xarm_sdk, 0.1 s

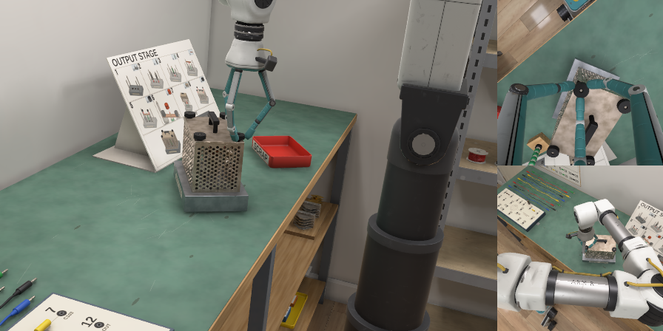R 374 -228 173, 0 0 -100, 91 41 0, 22, tips 0 -16 197, 16 9 199, -15 9 198. Base. Camera 8 906 560, 27 -89 -36, -94 -32 9
arm.set_servo_cartesian([374.3, -227.6, 173.5, 180.0, -0.2, 114.1])
arm.set_gripper_position(105)
arm.move_thumb(0.0, -16.1, 197.5)
arm.move_index(16.2, 9.2, 198.7)
arm.move_middle(-14.6, 8.5, 198.1)
base.move(0.0, 0.0, 0.0)

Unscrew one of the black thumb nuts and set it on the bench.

arm.set_servo_cartesian([374.0, -227.3, 173.2, 180.0, -0.2, 114.7])
arm.set_gripper_position(121)
arm.move_thumb(0.0, -18.6, 197.4)
arm.move_index(18.6, 9.4, 198.6)
arm.move_middle(-15.8, 10.6, 198.0)
base.move(0.0, 0.3, 0.0)
